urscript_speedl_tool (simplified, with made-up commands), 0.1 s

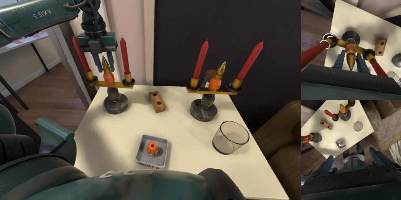R 170 -36 193, 0 100 0, 90 0 -43, 110. L -168 245 420, 1 100 0, 100 -1 6, 34. Base. Head 26 45. Camera 455, 0 70 71, 100 0 0

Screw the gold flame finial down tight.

right: speedl(in_tool([0.000, 0.000, 0.000, 0.00, 0.00, 0.00]), a=5)
right: rq_move(0)
left: speedl(in_tool([0.001, 0.004, -0.002, 0.00, 0.05, -2.06]), a=5)
left: rq_move(176)
set_base([0.000, 0.000, 0.00])
set_head([0.00, 0.00])
